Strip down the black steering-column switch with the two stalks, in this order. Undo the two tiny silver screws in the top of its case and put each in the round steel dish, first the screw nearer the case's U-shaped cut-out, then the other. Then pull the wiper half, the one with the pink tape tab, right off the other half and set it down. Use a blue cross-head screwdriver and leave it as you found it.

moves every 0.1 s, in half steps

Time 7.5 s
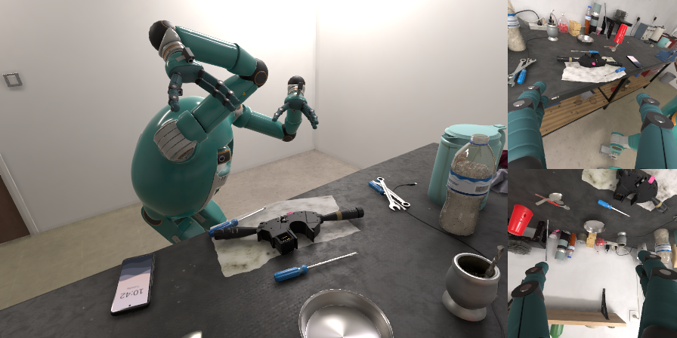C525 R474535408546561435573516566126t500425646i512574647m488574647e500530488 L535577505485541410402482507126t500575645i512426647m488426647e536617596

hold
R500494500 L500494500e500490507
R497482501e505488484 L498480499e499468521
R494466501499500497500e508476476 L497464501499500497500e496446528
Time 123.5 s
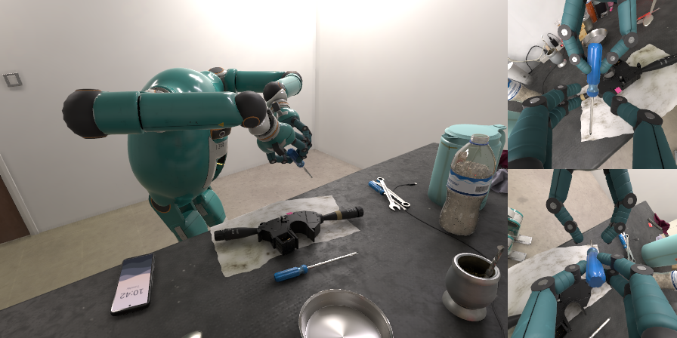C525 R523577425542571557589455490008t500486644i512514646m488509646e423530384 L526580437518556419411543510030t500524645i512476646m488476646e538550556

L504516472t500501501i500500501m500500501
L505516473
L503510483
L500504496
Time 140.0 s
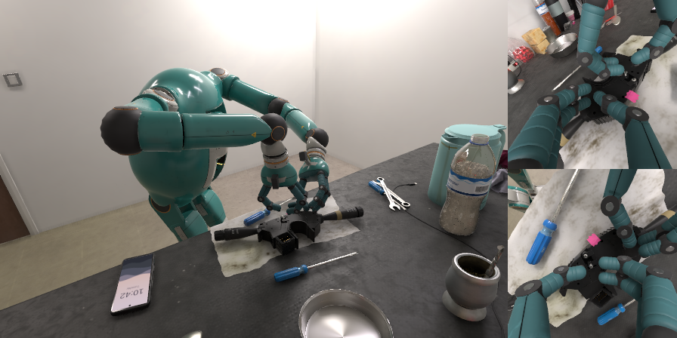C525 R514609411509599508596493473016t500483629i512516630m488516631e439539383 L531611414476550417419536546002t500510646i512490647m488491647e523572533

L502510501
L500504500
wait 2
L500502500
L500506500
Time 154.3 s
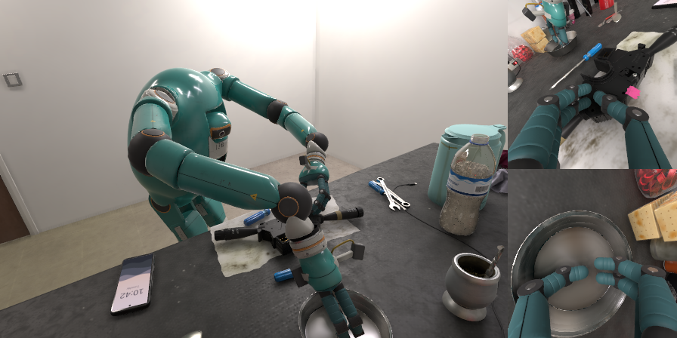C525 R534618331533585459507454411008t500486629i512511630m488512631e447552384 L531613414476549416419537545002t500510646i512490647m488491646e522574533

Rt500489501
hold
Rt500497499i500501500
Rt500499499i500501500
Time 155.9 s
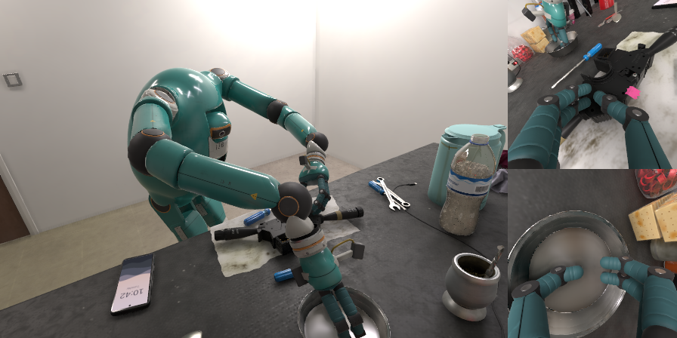C525 R534618331534585459507454411021t500480630i512518631m488518631e447552384 L531613414476549416419537545002t500510646i512490647m488491646e522574533

R500492496t500501500 L500502500t500511500i500490500m500490500
R502480494 L499486502t500516500i500484500m500481500
R502468497 L495458508503500499500t500517500m500479500
R499462502 L487436518504500498500t500510500m500489500
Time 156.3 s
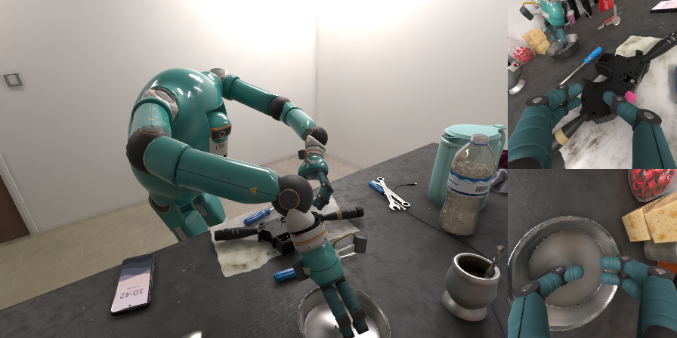C525 R534614330534585459508454411020t500480630i512518631m488518631e447550384 L531609414476550417419537546030t500524646i512478647m488475647e524571535

R498458503 L477448521515504495500t500503500m500498500
R500460504 L469474519527506491500
R500462504 L468490513534506488500m500502500
R494462506 L471496512535506489500
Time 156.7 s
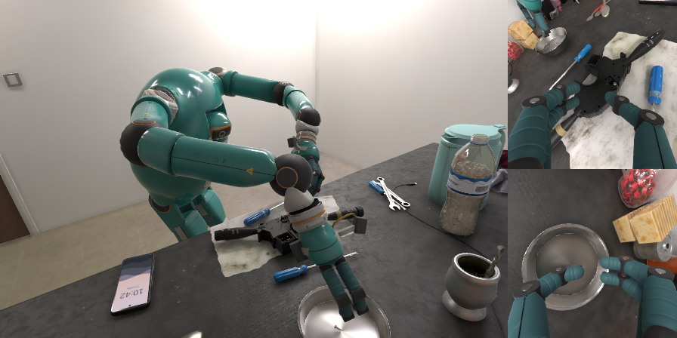C525 R534603331534585459508454412020t500481630i512518631m488518631e445546384 L525602419478568430423533555036t500527646i512474647m488473646e528557535

R492462509 L468498513536508487500m500501500
R491464514 L468498513536508487500
R489464514 L469498511535508486500
R489466514 L470498510535508486500
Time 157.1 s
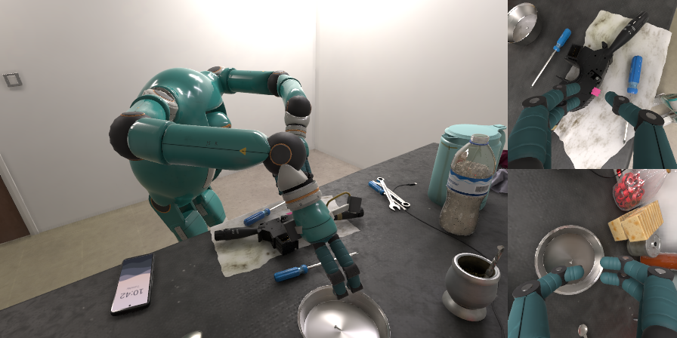C525 R532596334534585459508454412020t500481630i512518631m488518631e442542383 L519602422482584448429525565036t500527646i512474647m488474646e524546527

R492476509 L469498511536506487500
L469500511536506487500
L469500511535508486500
L468500510535508486500
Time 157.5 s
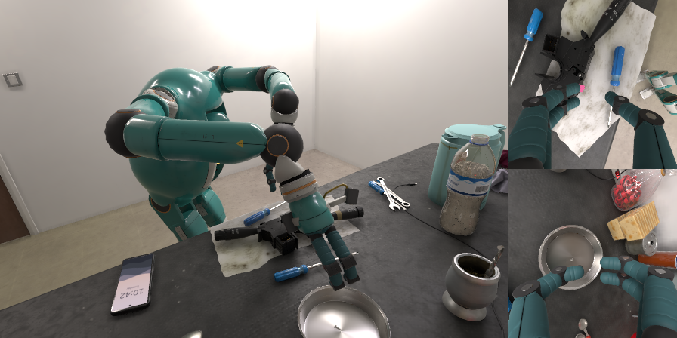C525 R531593335534585459508454412020t500481630i512518631m488518631e440540383 L513602425489596473434514574036t500527646i512474647m488474646e513539516

L468502510535506486500
L468504510535506486500
L461514506528506489500
L448526500519504493500
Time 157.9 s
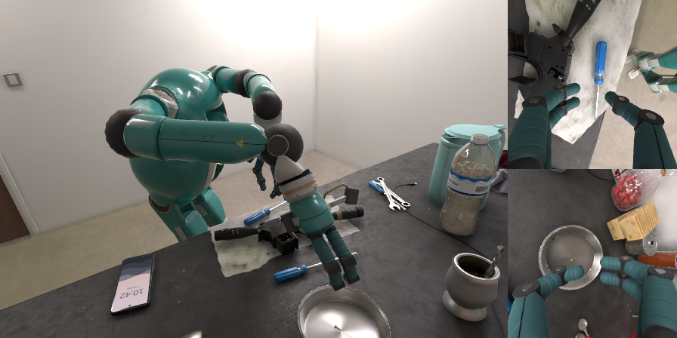C525 R531593335534585459508454412020t500481630i512518631m488518631e440540383 L506603428498600497438501579036t500527646i512474647m488474646e495540503

L461522499509502496500
L484508499504500498500
hold
hold
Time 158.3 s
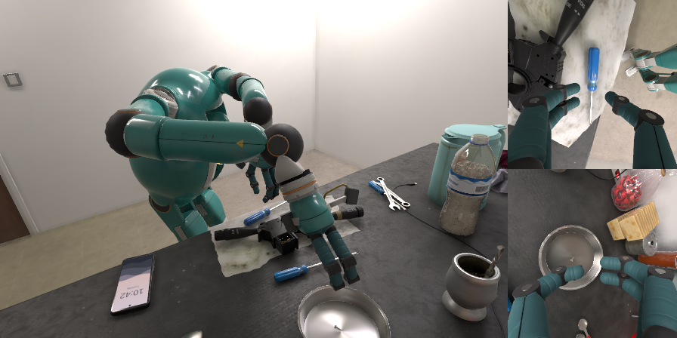C525 R531593335534585459508454412020t500481630i512518631m488518631e440540383 L501605428500600501439499579036t500527646i512474647m488474646e489542501

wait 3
R499500502
L500502500
hold
hold
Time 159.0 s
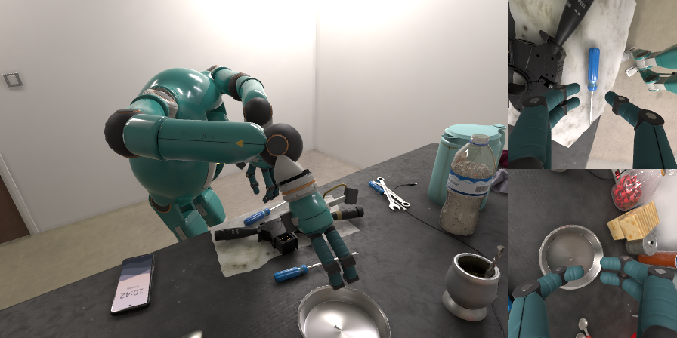C525 R530593335533585459508454412020t500481630i512518631m488518631e440540383 L501605428500600501439499579036t500527646i512474647m488474646e489542501

hold
Rt500496504i500504504m500505504
Rt500481514i500519514m500520514
Rt500463517i500540517m500540517
Rt500456511i500544511m500544511
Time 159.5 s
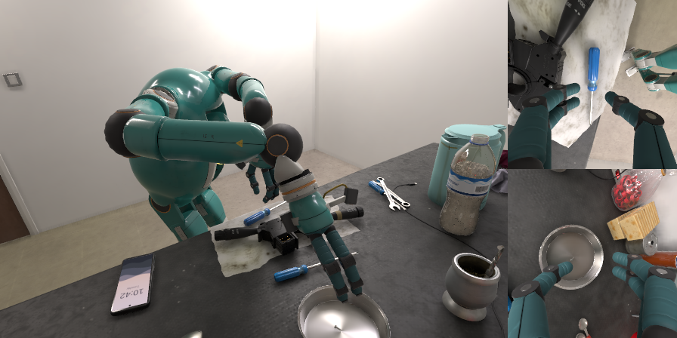C525 R530593335533585459508454412074t500455646i512546647m488546647e440540383 L501605428500600501439499579036t500527646i512474647m488474646e489542501

Rt500466503i500536502m500536502
Rt500480499i500520498
Rt500489498i500510498m500509498
hold
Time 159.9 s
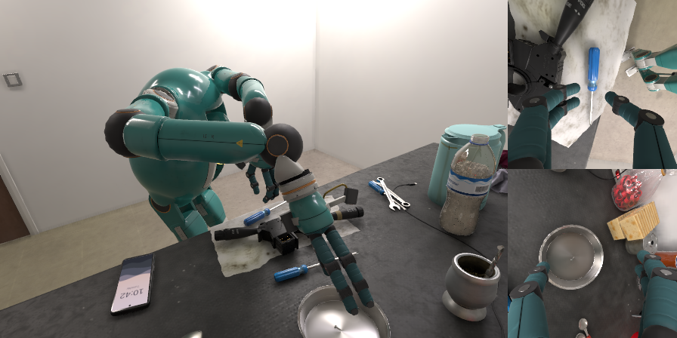C525 R530593335533585459508454412126t500426646i512573647m488573647e440540383 L501605428500600501439499579036t500527646i512474647m488474646e489542501

Rt500501500i500498500m500498500
Rt500512500i500488500m500489500 L500514500
Ri500488500m500488500 L502534501
Rt500510499i500489499m500489499 L502544501
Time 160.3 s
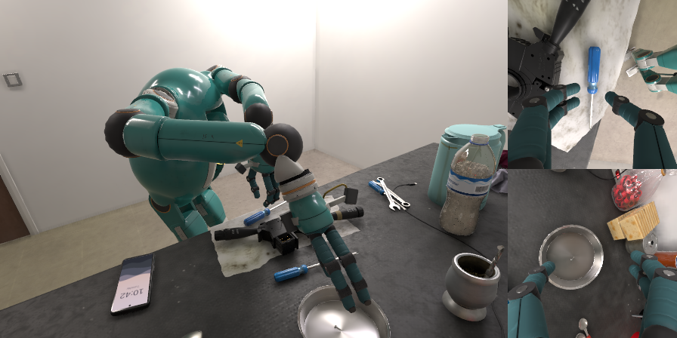C525 R530593335533585459508454412111t500435646i512563647m488563647e440540383 L501609428500600501439499579036t500527646i512474647m488474646e489544501

Rt500507499i500489499m500489499 L502542501500498500500
Rt500506500i500488500m500489500 L501540503
Rt500505500i500487500m500487500 L501536503
Rt500506500i500487500m500487500 L501522503
